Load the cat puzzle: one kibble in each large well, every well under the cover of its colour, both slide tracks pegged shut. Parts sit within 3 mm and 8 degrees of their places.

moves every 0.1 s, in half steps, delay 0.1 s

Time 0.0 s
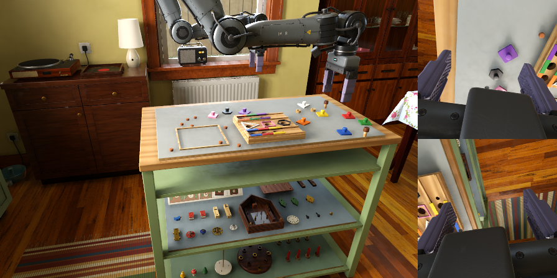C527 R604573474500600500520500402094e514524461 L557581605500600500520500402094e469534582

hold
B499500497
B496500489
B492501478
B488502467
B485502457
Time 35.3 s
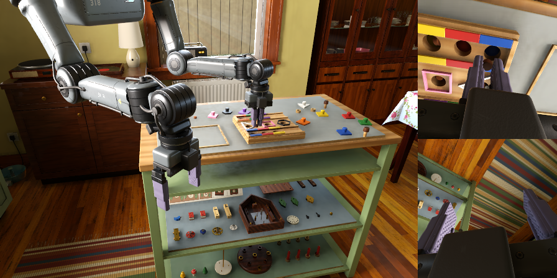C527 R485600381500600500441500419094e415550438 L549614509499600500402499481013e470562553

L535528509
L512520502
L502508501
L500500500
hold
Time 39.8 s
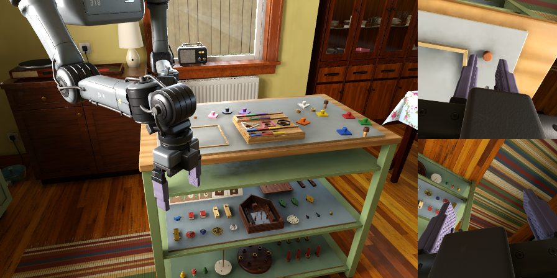C527 R485600381500600500441500419094e415550438 L464623486500600500402500480026e446565574

L500528500
L500518500
L500510500
hold
hold
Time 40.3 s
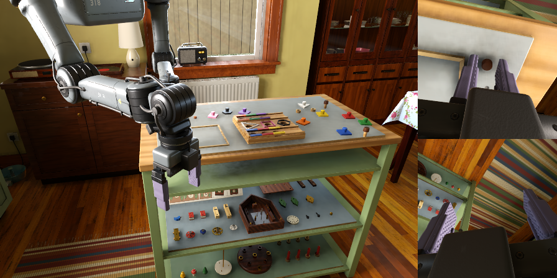C527 R485600381500600500441500419094e415550438 L464629486500600500402500480026e448565575

L500498500500500500486
hold
hold
hold
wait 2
L502474501
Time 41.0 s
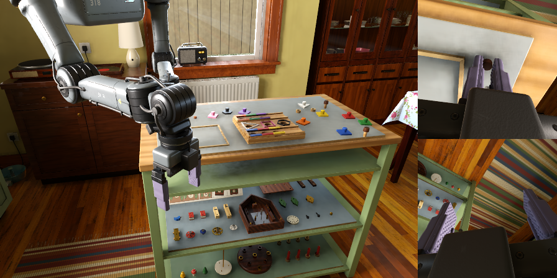C527 R485600381500600500441500419094e415550438 L464629486500600500402500480014e448565574

L509446504
L535434509
L564438518
L587458524
L601480527
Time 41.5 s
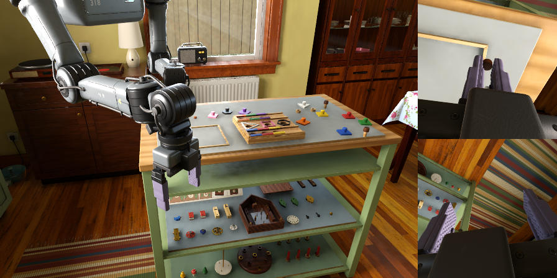C527 R485600381500600500441500419094e415550438 L474615489500600500402500480014e444565574

L607494528
L607498528
L607500528
L606500530
L607500528
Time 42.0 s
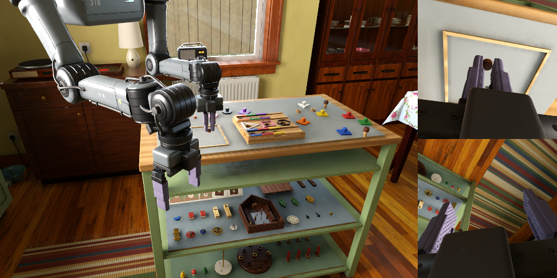C527 R485600381500600500441500419094e415550438 L503613497500600500402500480014e445565566

L607500528
L607500528
L605500529
L603506528
L595512525
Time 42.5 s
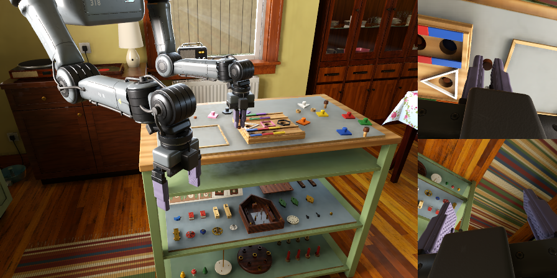C527 R485600381500600500441500419094e415550438 L532614504500600500402500480014e458564557

L566522518
L534528511
L511520504
hold
hold
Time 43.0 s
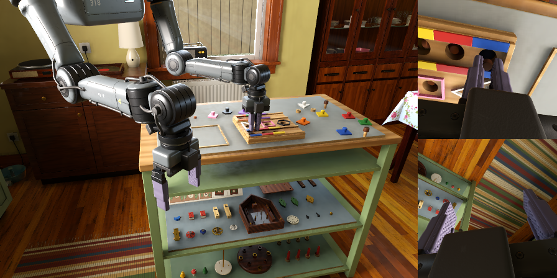C527 R485600381500600500441500419094e415550438 L545619508500600500402500480014e469562555

hold
L499514502
L500524500
L498524499
L500518500500500500504
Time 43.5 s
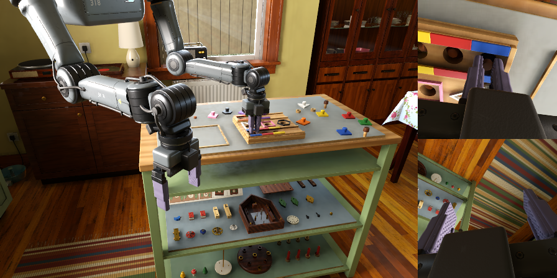C527 R485600381500600500441500419094e415550438 L545622508500600500402500480014e469562556

L500512500
L500504500
hold
hold
hold
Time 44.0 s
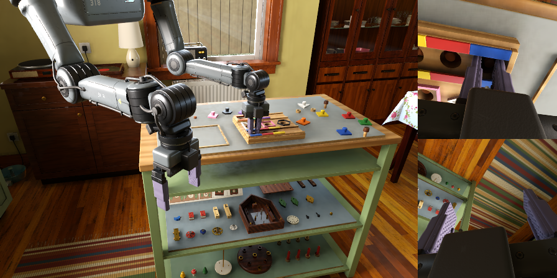C527 R485600381500600500441500419094e415550438 L545624508500600500402500480018e470562557

hold
L500482500
L500464500
L501450498
L500444500
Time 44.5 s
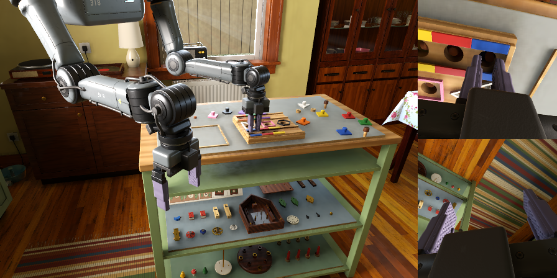C527 R485600381500600500441500419094e415550438 L545619508500600500402500480018e469562556

L500450500
L500466500
L500484500
hold
hold
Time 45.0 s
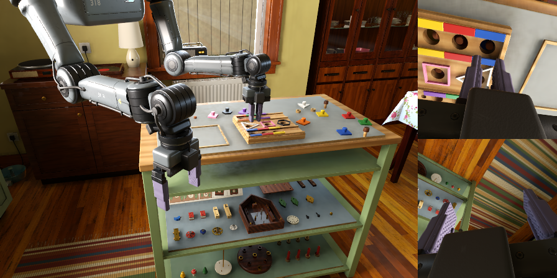C527 R485600381500600500441500419094e415550438 L545609508500600500402500480018e468562553

hold
B498503496
B493509490
B488516482
B483522474
B479528467
B476534461
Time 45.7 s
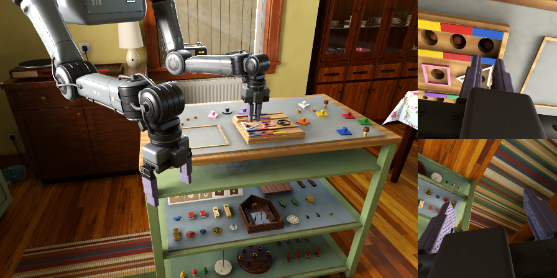C527 R477600385500600500437500422094e410550445 L544609508500600500401500485018e469562558

B472539456
B469544450
B466548445
B464552441
B463554439
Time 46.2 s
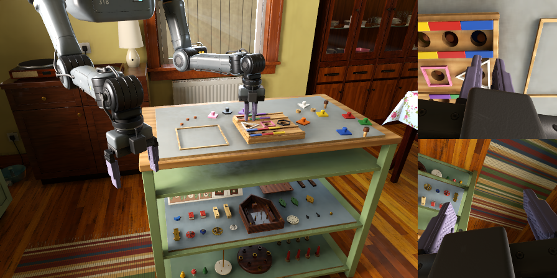C527 R453600401500600500424500435094e398550473 L540609511500600500400500503018e476562573

B462556437
B461557435
B460558434
B460558435
B462556437
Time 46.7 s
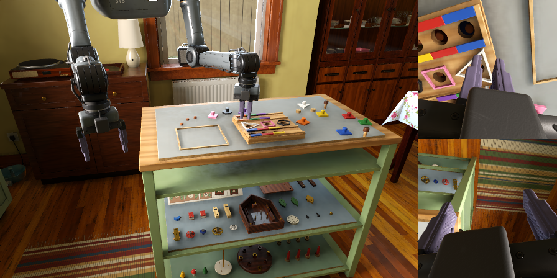C527 R425600431500600500411500455094e389550514 L536609516500600500404500527018e489562592

B463554439
B465552441
B466548445
B469544450
B472539455
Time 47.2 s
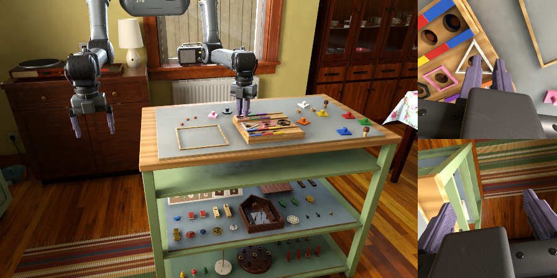C527 R406600464500600500403500477094e390550553 L534609522500600500413500549018e505562606

B476534461
B480528467
B484522474
B488516481
B492510489
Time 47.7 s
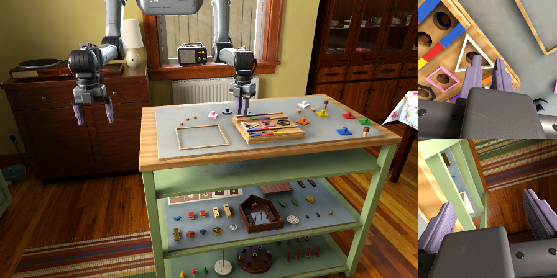C527 R399600486500600500400500490094e395550576 L533609525500600500420500560018e517562613

hold
hold
hold
hold
hold
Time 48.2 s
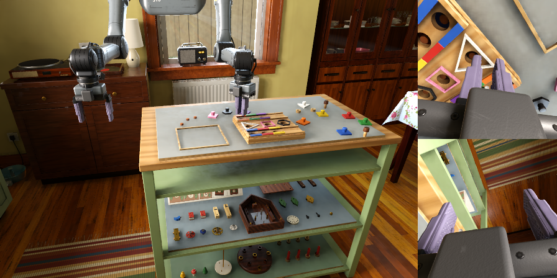C527 R398600489500600500400500492094e396550580 L533609526500600500422500562018e518562614

hold
L497500503500500500508
L482502514500496500500
L461504530500492500500
L440508546500488500500
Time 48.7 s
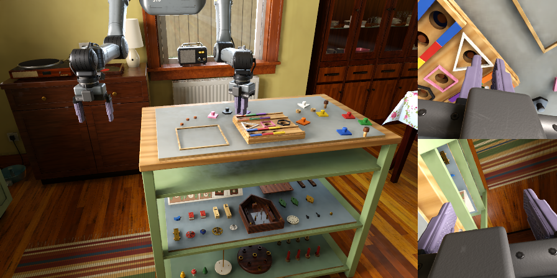C527 R398600489500600500400500492094e396550580 L532609527500600500421500561018e518563616

L427510558500486500500
L420508564500486500500
L418508563500484500500e504508568
L419510561500484500500e515504563
L421510562499486502500e515502557
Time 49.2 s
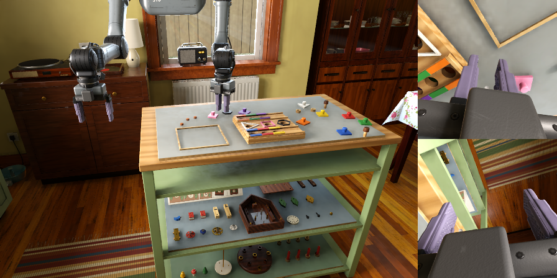C527 R398600489500600500400500492094e396550580 L512611543501600500414501550026e515565632

L418510563501486503500
L418510563502484501500
L424514559500484500500
L432520556500486500500
L451526539501490503500
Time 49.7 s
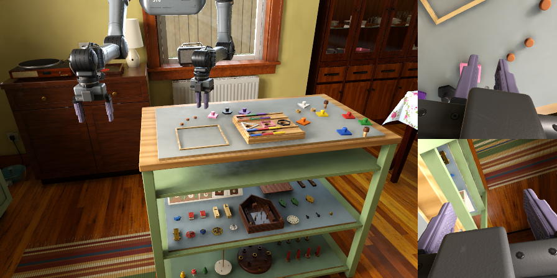C527 R398600489500600500400500492094e396550580 L490614560501600500407501537026e521565645

L471526521501494503500
L486516508
hold
L502500501500500500500
hold
